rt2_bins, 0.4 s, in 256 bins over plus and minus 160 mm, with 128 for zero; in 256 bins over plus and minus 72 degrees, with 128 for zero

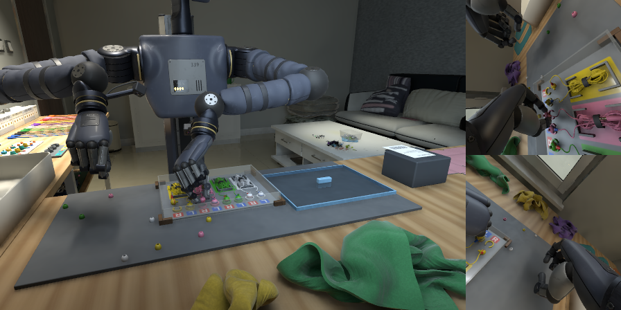R 505 -242 105, 0 0 -100, 100 0 0, 11, tips 17 29 106, 17 66 108, 6 43 74, -10 40 66, -21 39 60. L 523 -48 37, 36 25 -90, -44 89 7, 3, tips 15 -34 124, 16 -58 126, 7 -44 69, -9 -41 61, -21 -40 55. Base. Camera 1110 -147 324, -91 28 -30, 29 96 -2

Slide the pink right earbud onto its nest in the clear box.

0 128 128 128 128 128 128 226 128 128 128 128 128 128 128 128 128 128 128 128 128 128 128 127 128 122 127 122 131 255 128 128 128 128 128 128 128 128 128 128 128 128 128 128 128 128 128 128
